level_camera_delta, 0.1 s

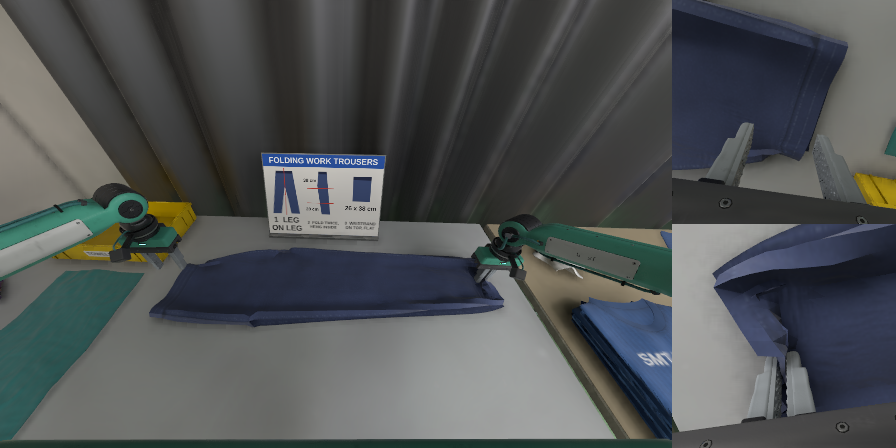R 456 606 415, -5 100 -1, -100 -5 3, 6. L -453 497 385, 0 100 0, -100 0 -1, 54. Base. Head 0 42. Camera 629, 0 67 74, 100 0 0

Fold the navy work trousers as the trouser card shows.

R488486500500501500499 L500500500 B500500500
